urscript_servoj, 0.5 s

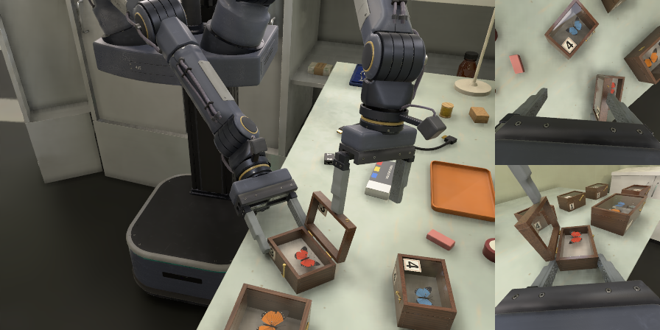R joints -45 112 -8 24 56 -12 123, 608 386 20, 70 57 -43, 63 -78 0, 71. L joints 41 51 19 61 -30 50 -159, 583 512 109, 25 -1 -97, 62 -76 17, 110. Torso joints 534. Camera 1175 461 561, -80 -20 -56, -24 97 -1
servoj([-0.7777, 1.9619, -0.1366, 0.4121, 0.9725, -0.2181, 2.1395]) # right
rq_move(89) # right
servoj([0.7215, 0.8838, 0.3307, 1.0687, -0.5278, 0.8718, -2.7714]) # left
rq_move(1) # left
set_torso([0.534])

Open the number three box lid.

servoj([-0.7779, 1.9576, -0.1359, 0.4186, 0.9659, -0.2184, 2.1453]) # right
rq_move(34) # right
servoj([0.7289, 0.7481, 0.3580, 1.1186, -0.4978, 0.9601, -2.7782]) # left
